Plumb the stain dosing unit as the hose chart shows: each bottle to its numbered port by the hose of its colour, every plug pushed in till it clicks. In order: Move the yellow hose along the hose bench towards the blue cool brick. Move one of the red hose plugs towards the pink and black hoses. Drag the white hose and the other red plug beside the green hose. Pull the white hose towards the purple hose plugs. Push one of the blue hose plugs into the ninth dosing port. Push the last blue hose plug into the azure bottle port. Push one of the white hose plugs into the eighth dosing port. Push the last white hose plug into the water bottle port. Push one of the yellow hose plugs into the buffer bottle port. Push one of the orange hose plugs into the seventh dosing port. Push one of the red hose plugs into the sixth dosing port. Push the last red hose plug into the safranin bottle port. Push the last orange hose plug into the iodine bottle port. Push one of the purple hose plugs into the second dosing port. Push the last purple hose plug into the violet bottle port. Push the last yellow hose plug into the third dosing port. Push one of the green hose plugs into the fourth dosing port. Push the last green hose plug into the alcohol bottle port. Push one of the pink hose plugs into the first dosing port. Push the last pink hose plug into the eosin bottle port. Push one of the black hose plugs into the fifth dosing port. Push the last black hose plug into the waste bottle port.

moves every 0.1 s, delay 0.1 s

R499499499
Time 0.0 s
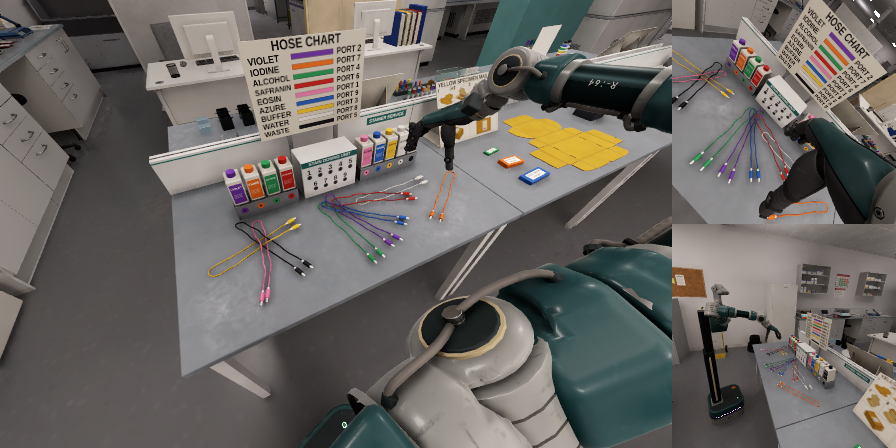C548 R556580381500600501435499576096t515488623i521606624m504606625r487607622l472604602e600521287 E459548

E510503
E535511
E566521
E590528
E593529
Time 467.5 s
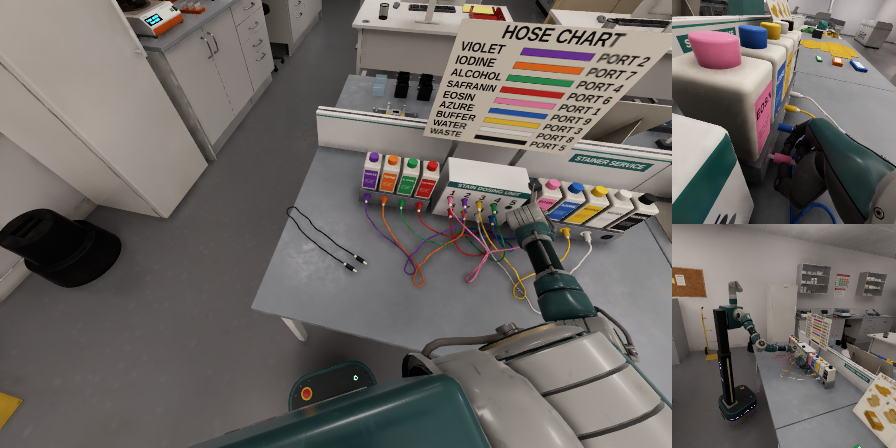C556 R653665354515588546595500469002t516535606i520557608m506546563r490543556l478542551e598608260 E485556

Rt503516491i502485490
R499499501i502484490
hold
Rt504519489i504482488
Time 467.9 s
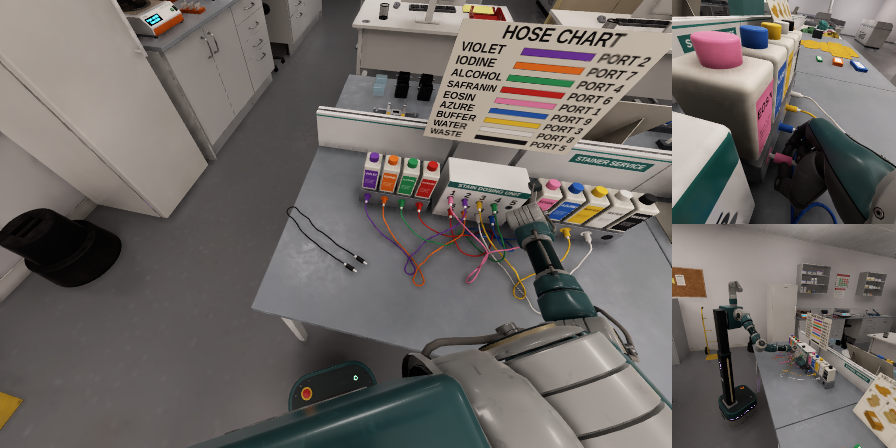C556 R653665354515588546595500469001t516535606i519557608m506546563r490543556l478542551e598608260 E485556

R499497502500502500500t505525483i505477482
R499496504500503500500t505526482i505476481
R499496507501504500500t506527481i506475480
R499496509501505500500
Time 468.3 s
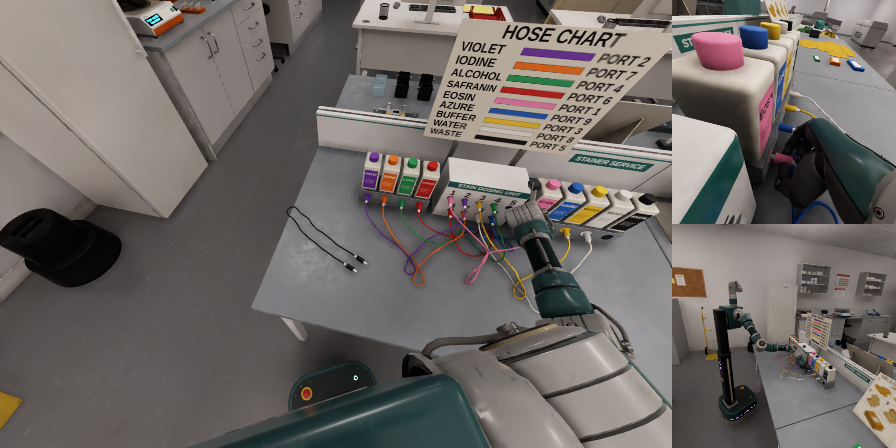C556 R653664355516588545594500467001t516535606i519557608m506546563r490543556l478542551e597608262 E485556

R499496509501505500500
R499496510501503499500
R500496510501502499500
R500496510
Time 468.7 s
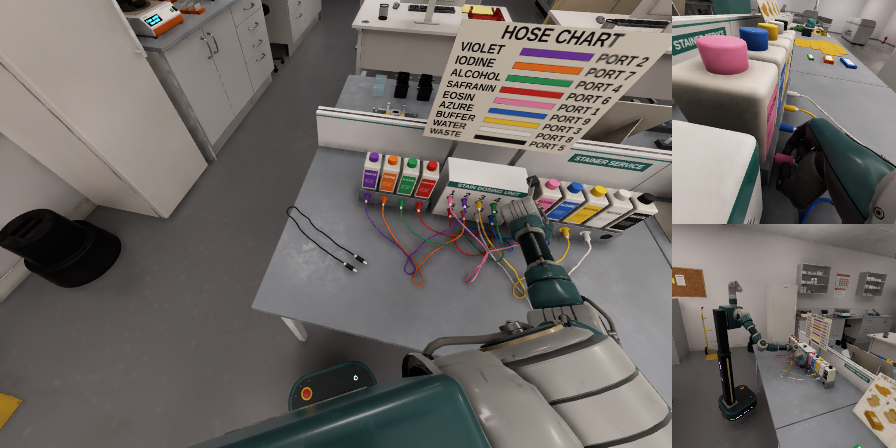C556 R653664357519588544592499461001t514536606i518558608m506546563r490543556l478542551e595609266 E485556

R500496510501501500500
R501497509
hold
R502496507
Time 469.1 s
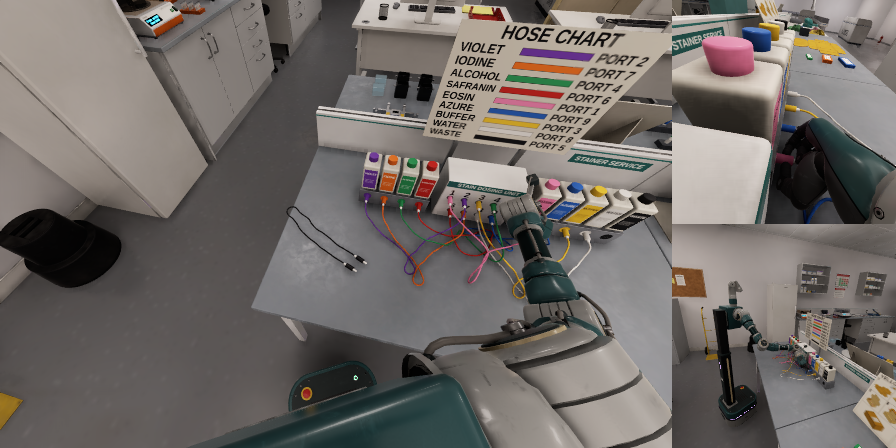C556 R653664357520588544591500459000t514536606i518558608m506546563r490543556l478542551e595609268 E485556

R502496506
R502496504
R501496503503499499500
R499497501506499498500e504499492
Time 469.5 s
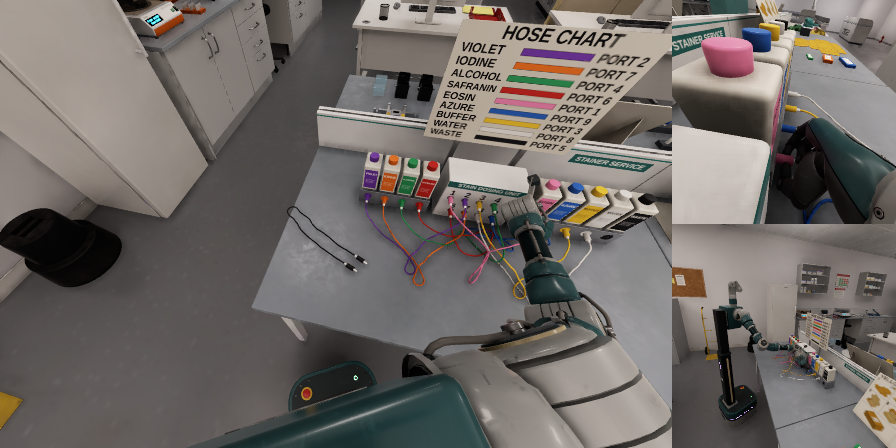C556 R654664357520588544591500460000t514536606i518558608m506546563r490543556l478542551e595608268 E485556

R499497501
hold
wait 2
R499496502501499500500
hold
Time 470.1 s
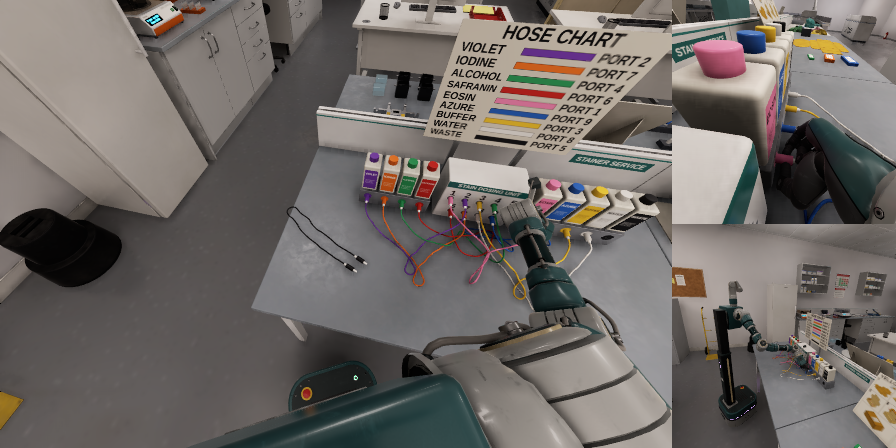C556 R653664357521585548592500460000t514536606i518558608m506546563r490543556l478542551e596608265 E485556

hold
R500497501
R500498500t506520487i504481487m500499502r500499502l500499501
Rt504506497i501496496m500499506r500499504l501499502
R499499500t503494501i499507499m500498508r500498508l501498507
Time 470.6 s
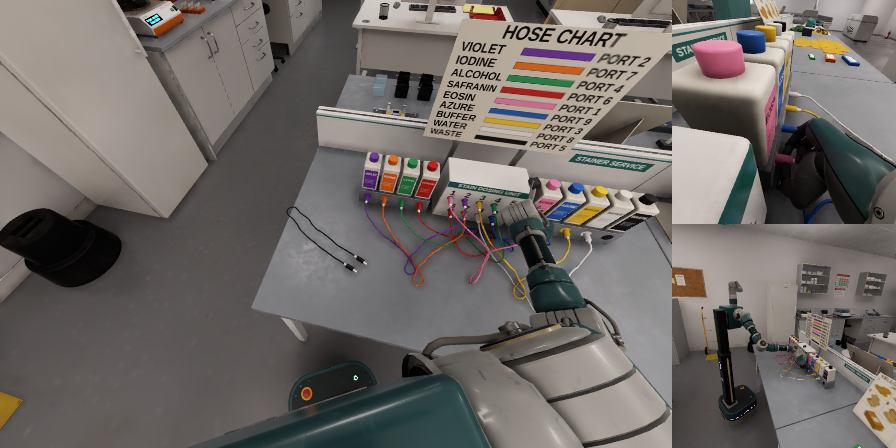C556 R654664356520585548592500461000t514536606i519558608m506545564r490543557l478541552e596608264 E485556

R499499500t503491502i498509500m500500506r500498505l500498505
R499498499t503490503i499509501m500500503r500499504l500499503
R497489496500499500500t501495500i499504501m500500502r500500504l500500502
R493479494500497500500t500500499i500501500m500499503r500500505
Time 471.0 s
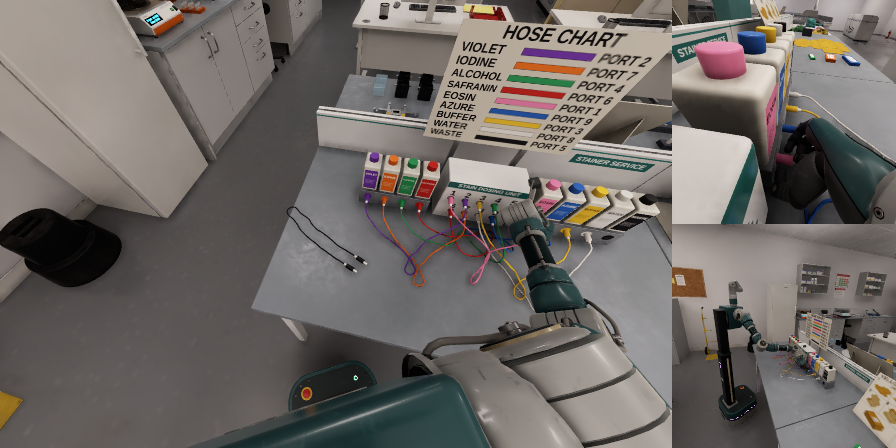C556 R653664356520585549592501461014t518527608i517567608m506544571r490540563l478539557e596608264 E485556

R482469492500489500500i500499500r500500504
R470465492500480500500m500500502r500500501l500500501
R462463492500473500500i500499500r500500499
R459466494500469500500e521478462
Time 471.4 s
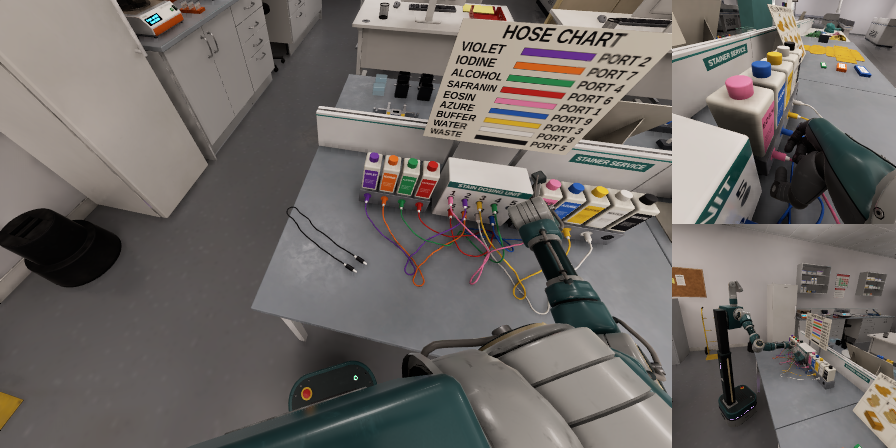C556 R644652354511585552598500479012t517528607i517567608m506543574r490540567l478539559e601606254 E485556

R460473495499468500500
R461480495499468500500
R463487495499468501500
R464490496500468501500e514473481
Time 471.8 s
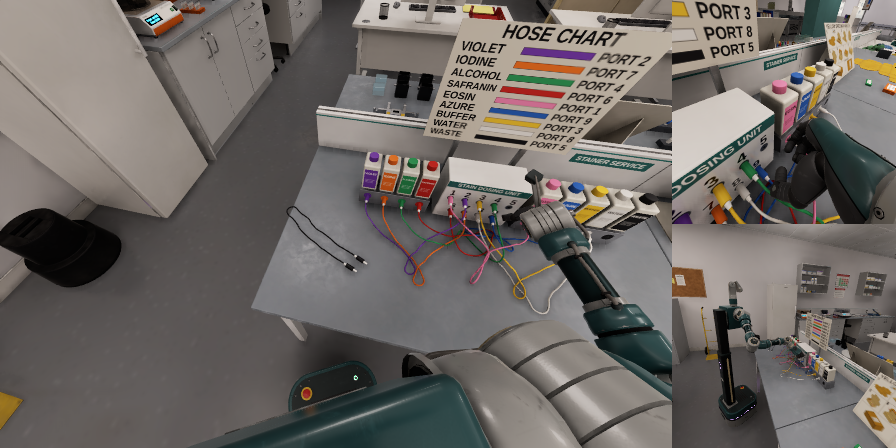C556 R628642353488586550597500523012t517528607i517566608m506543574r490540566l478539559e608597240 E485556

R466494496500468500500e515469487
R467497496500468500500
R467499497500468500500e514469499
R467499497500468500500e510477503
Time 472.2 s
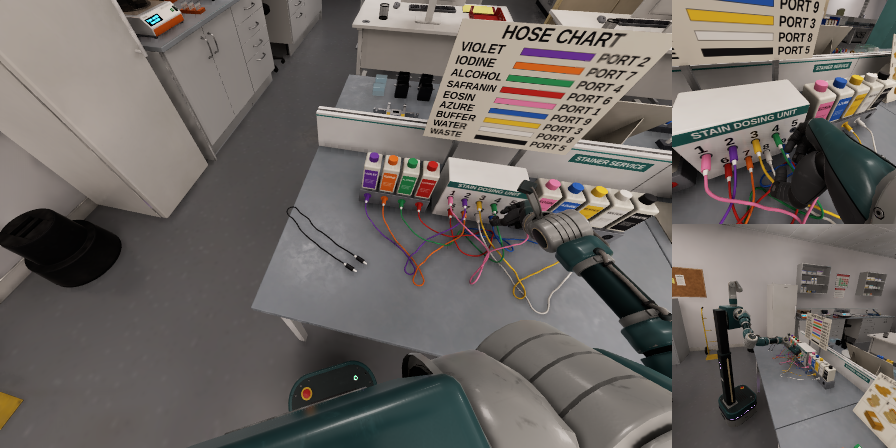C556 R613640351468586539578501563012t517528607i517566608m506543574r490540566l478539559e613586234 E485556

R467499497500468500500e506486506
R468499497500468499500e503495508
R468499498500468499500e502499512
R467499498500468500500e501501516
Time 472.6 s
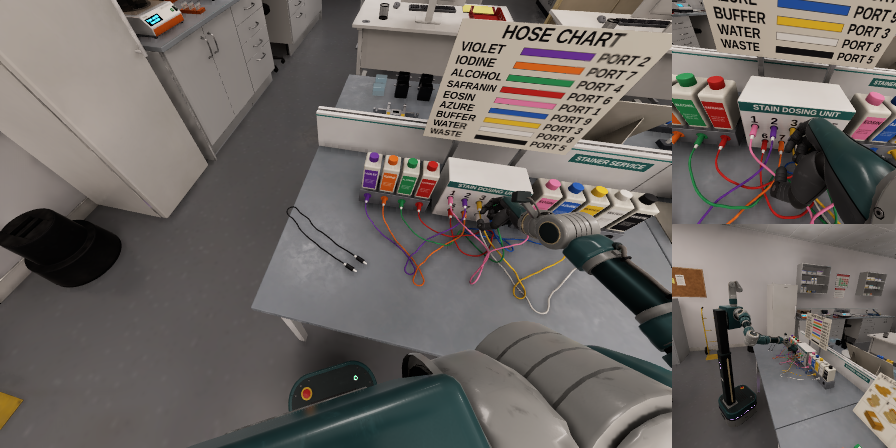C556 R600640349455587521543500590012t517528607i517566608m506543574r490540566l478539559e616580235 E485556

R466499498500468500500e501500519
R465499497500468499500e499504522
R466499497500468499500e498506524
R466499497500468500500
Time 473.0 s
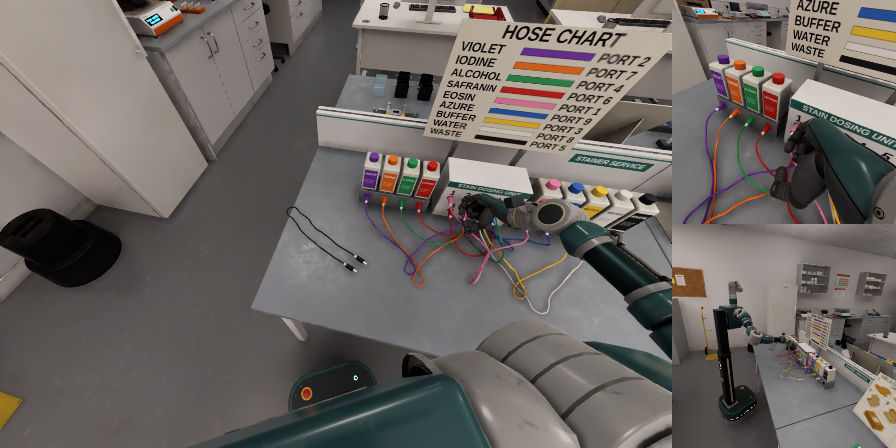C556 R586640347451587499500501600012t517528607i517566608m506543574r490540566l478539559e616580242 E485556

R466499497500468500500
R465499497500469499500
R465499497500469499500
R465499497500468499500
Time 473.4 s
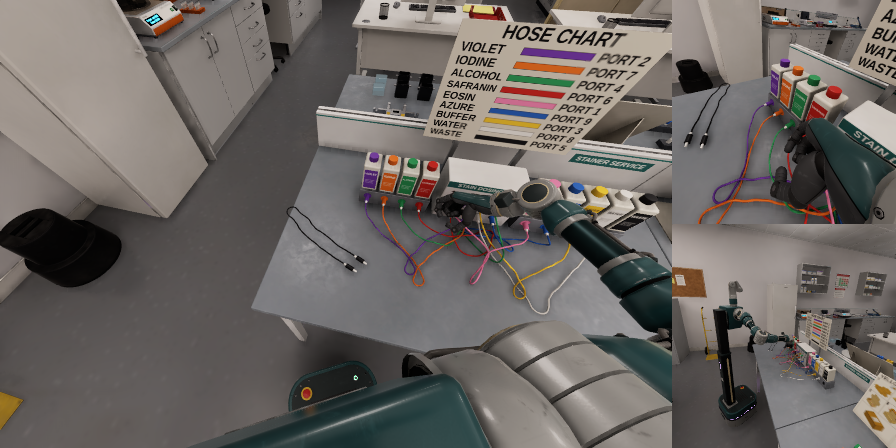C556 R572640346457588478457501590012t517528607i517566608m506543574r490540566l478539559e615582254 E485556

R466498497501468500500
R465498496501469500500
R465499496501469500500
R465499496501469499500
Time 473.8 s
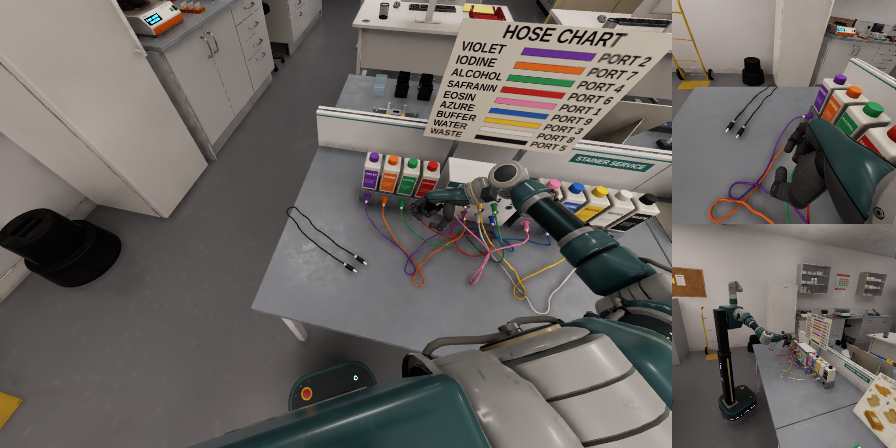C556 R559640344471588462422501563012t517528607i517566608m506543574r490540566l478539559e610586268 E485556

R465499496501468499500
R464499496500469499500
R464499496500469499500e470510537
R464501496501469500500e468508536
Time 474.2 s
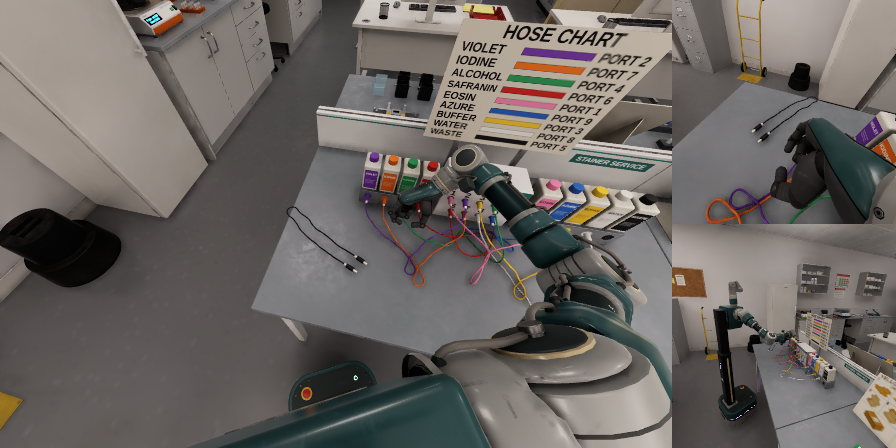C556 R546640342491588454403502523012t517528607i517566608m506543574r490540566l478539559e599594282 E485556

R464504495501468500500
R462508494501468500500
R460513495501469500500
R458519494501469500500e458503530
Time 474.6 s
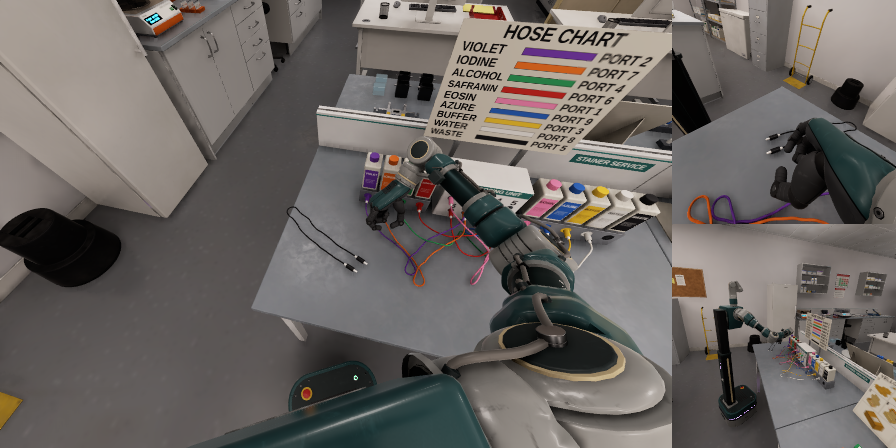C556 R533643340511589455402501478012t517528607i517566608m506543574r490540566l478539559e585598296 E485556

R456526494501469500500e456497531
R458530494501470499500e453497528
R466531495501476500500e455503519
R476528495501483500500
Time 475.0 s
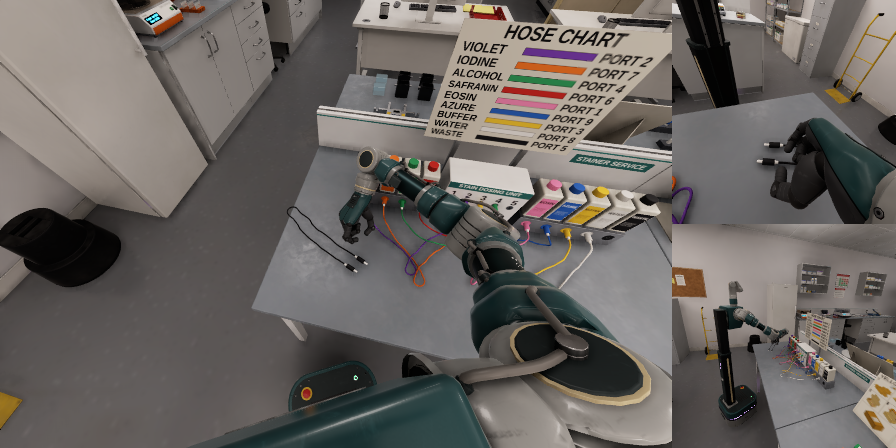C556 R517654339529589464420502440012t517528607i517566608m506543574r490540566l478539559e568598307 E485556

R488518497
R495507498501497500500
hold
hold
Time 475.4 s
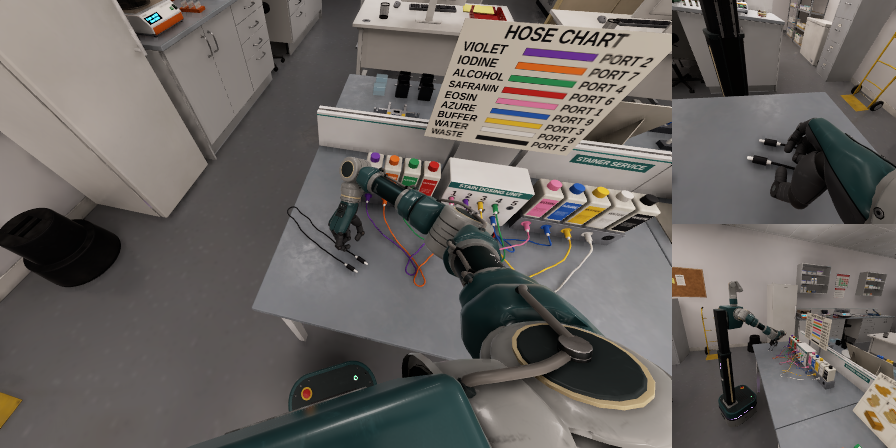C556 R513660339533589468427502431012t517528607i517566608m506543574r490540566l478539559e558600310 E485556

hold
hold
R512505493t500497500i500503500
R524511488499499500500t499491501i499508500
R525515488t498486503i498513503
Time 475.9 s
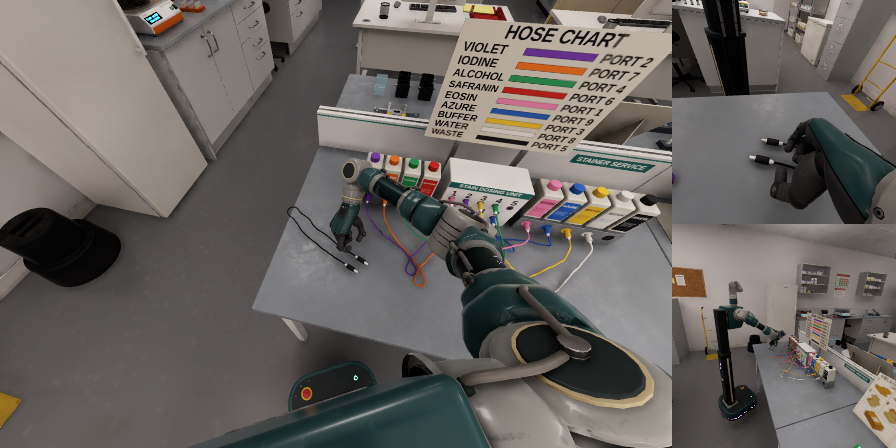C556 R516661337533589469428502431014t517526607i517568608m506543574r490540566l478539559e560600309 E485556

R515516492t497485509i498515510
R506516496i499510509
R501515497500499500500t499495505i500505505
R496510496t499498502
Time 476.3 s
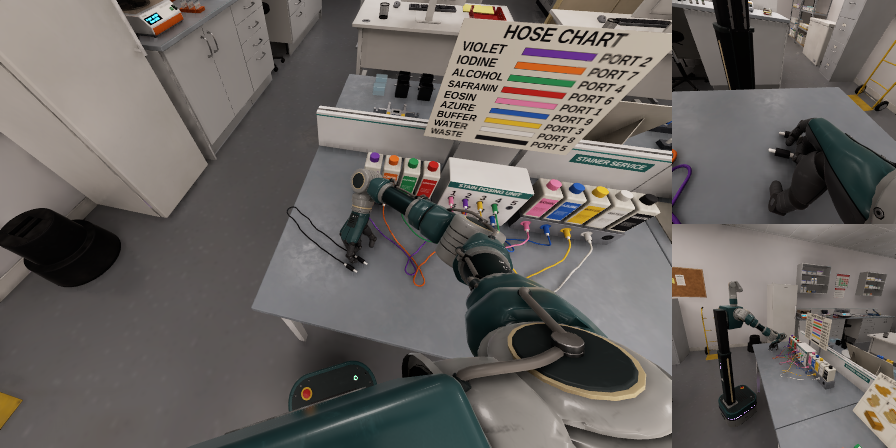C556 R521668335533589468428501431038t514510615i515584617m506544574r490540566l478539559e563602306 E485556

R494505493t500499501
R492501491t501499500
R492501491
R495501493i499501500
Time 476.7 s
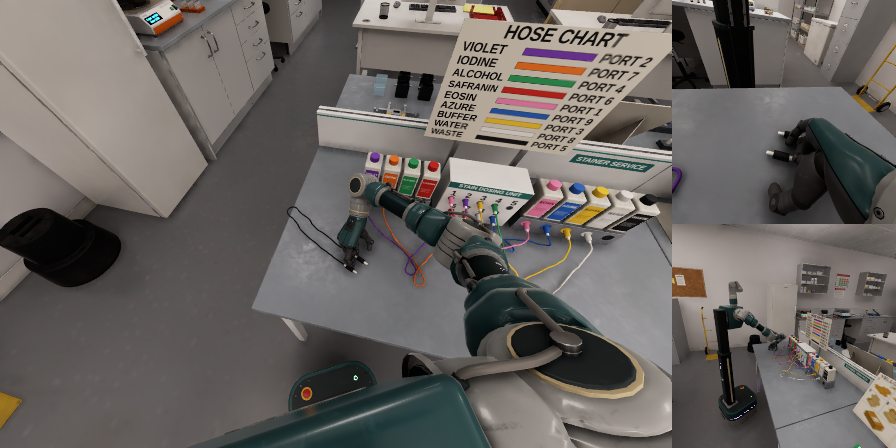C556 R519670333533589468429501430040t515509616i516584617m506544574r490540566l478539559e562604306 E485556

Ri499502500
R499501498
hold
Ri499502500
Rt500503497i499499496
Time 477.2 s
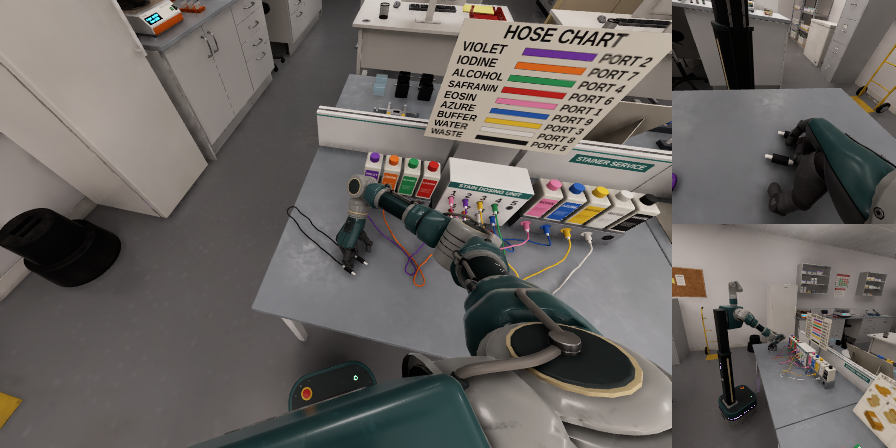C556 R518670332532589468429501430040t515509616i515584617m506544574r490540566l478539559e562604305 E485556

R499502498t501509490i501493490
R499502498t501512491i501489491
R500503498t501510494i501489495
R501504498t501509498i501493499
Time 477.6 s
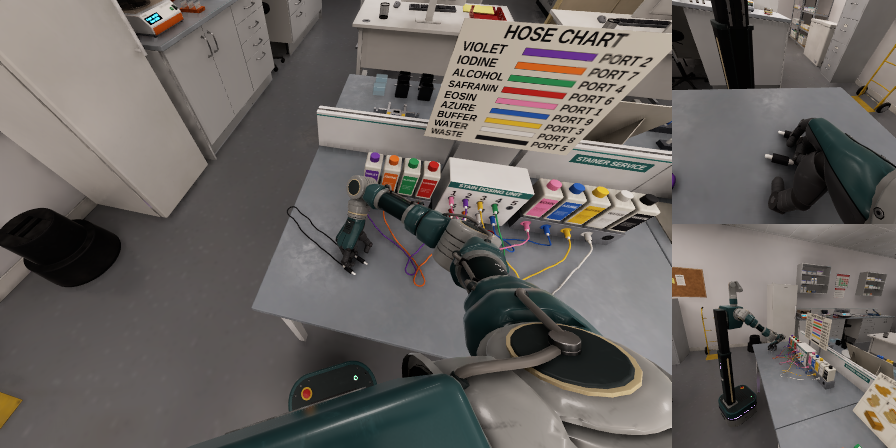C556 R518671332533589468429501430028t516517608i516577608m506544574r490540566l478539559e562604305 E485556

R501504498t501508499i500495500
R500502498i501495500
Rt500500499i501494498m500500499r500500499l501500500
R499500499t500496500i500498500m499500500r500499500
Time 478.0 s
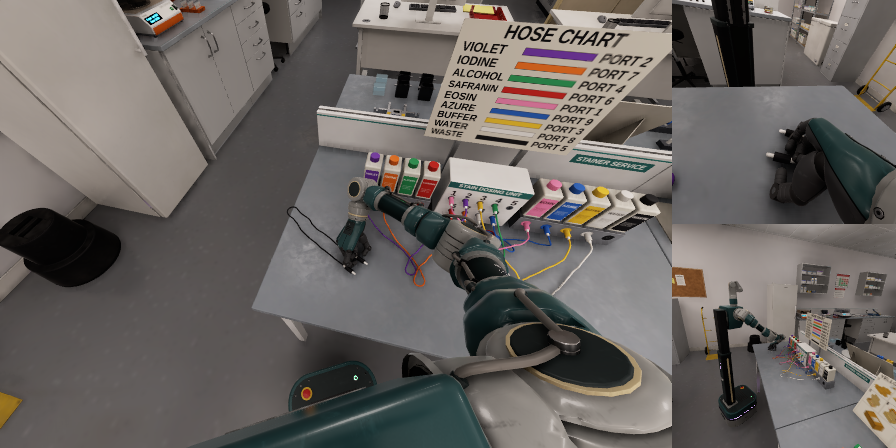C556 R519672331533589468429501430014t517527606i517568608m506544574r490540566l478539559e562605305 E485556

Rt500500501m499500500r500499500
Rt501507498i501493498m500500499r500500499l500500499
Rt500501500i500500501m501500500r500501500l500500501
Rt500503499i500497499l500499500
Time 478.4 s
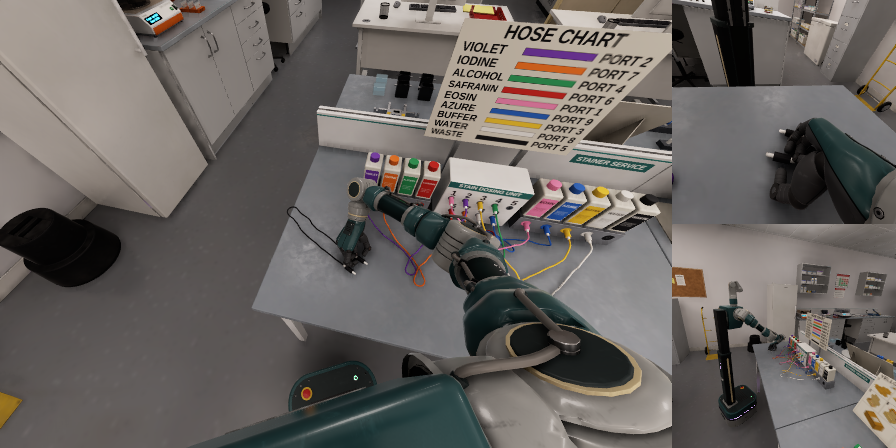C556 R519672331533589468429501430011t517528606i518565607m506543574r490540566l479539559e562605305 E485556

R500501499t500498501i499504501m500500501r500500501l500500501
R500503499
R499503498
R499502498
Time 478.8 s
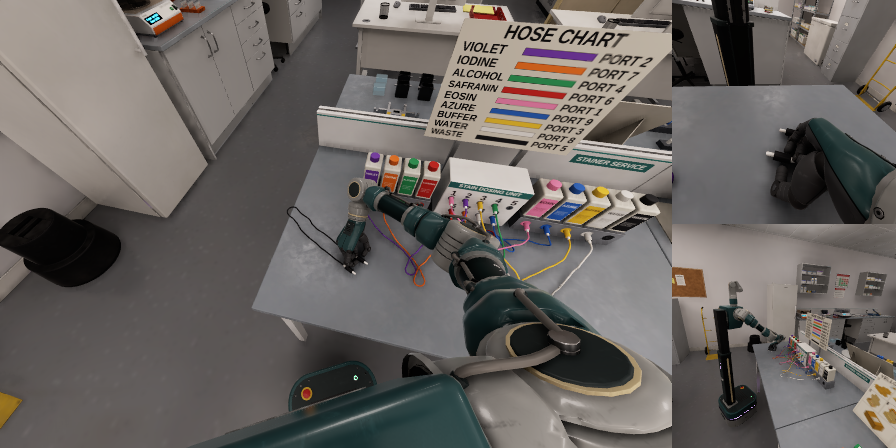C556 R519673332533589468429501430010t517528606i518565607m506543574r490540566l479539560e562605305 E485556

Ri500502502
Rt500500501
hold
Ri499503502
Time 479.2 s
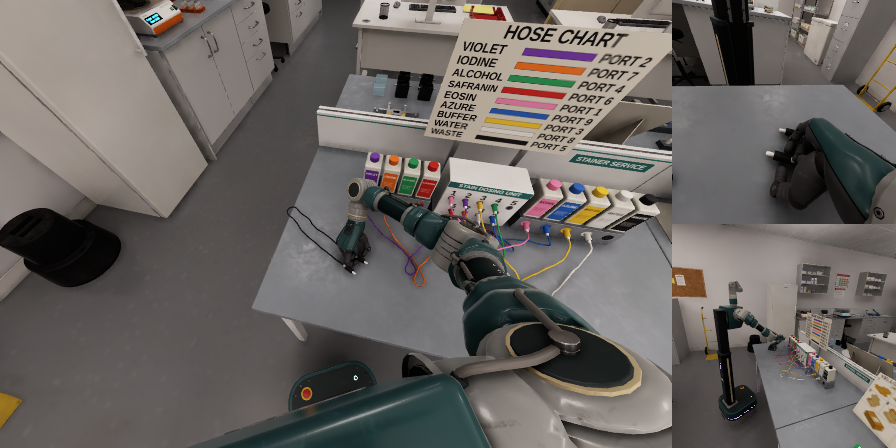C556 R519673332533589468429501430011t518528606i518564607m506543574r490540566l479539560e561605305 E485556

Rt499499501
hold
Ri499504502
Rt499499501
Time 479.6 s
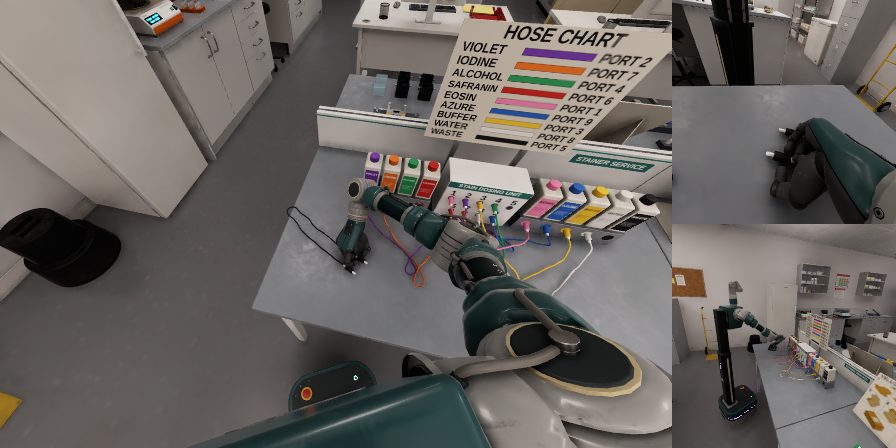C556 R519673332533589468429501430011t518528606i518565607m506543574r490540566l479539560e561605305 E485556

hold
Rt499502501i499499502
Rt499505500i500496501
Rt500505500
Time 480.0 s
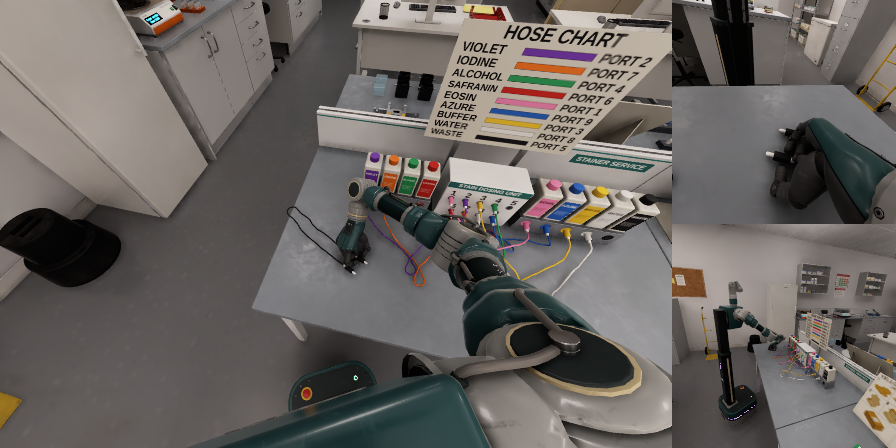C556 R518673332533589468429501430010t518529607i518565608m506543574r490540566l479539560e561605305 E485556

Ri501495500
Ri501495500
Ri500495500
Rt500498500i499500500
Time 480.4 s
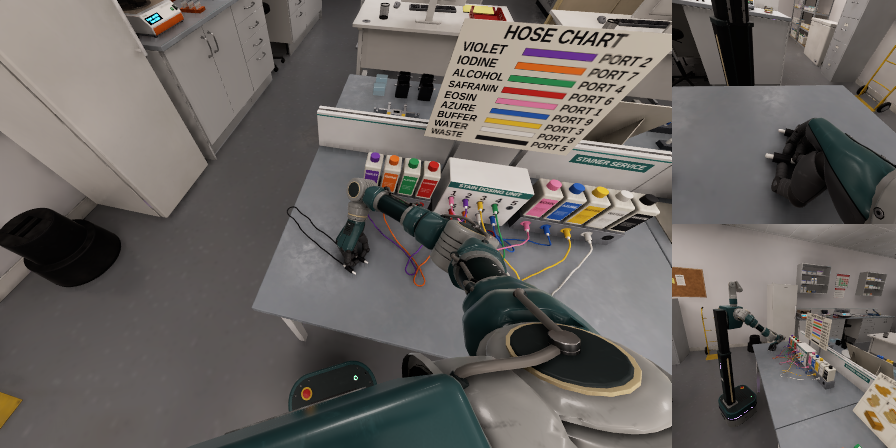C556 R518673332533589468429501430003t518533606i519560607m506543574r490540566l479539560e561605305 E485556

Rt500505497i501494497m500500499r500500498l500500499
Rt501512494i502488494m500500497r500500497l500500497
Rt501516492i503485492l501500497
R500500498t501515492m500500497r500500497
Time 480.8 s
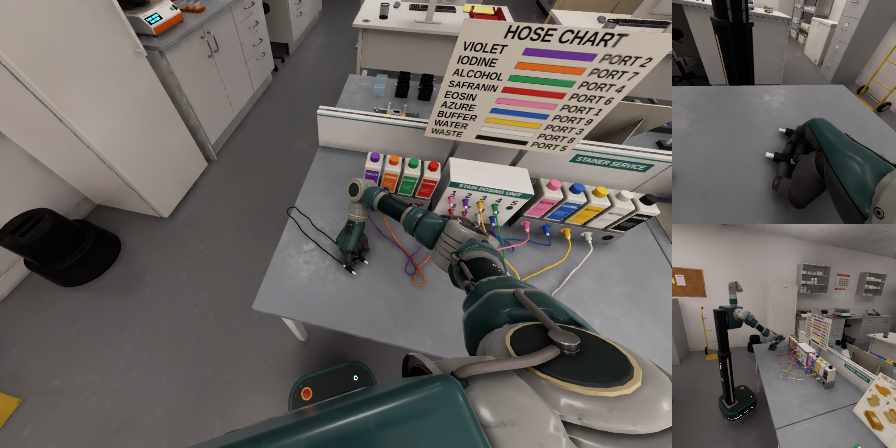C556 R519673332533589468429501430001t518534605i519557606m506543572r490540564l478539558e561605305 E485556

R500496498t501516492i503486493m500500497r500500497l501501498
R500491498m500500497l500500498
R500483499t501511494i502489495m500500497r500500497l500500498
R500477499t500506497i501493497m500500497l500500498
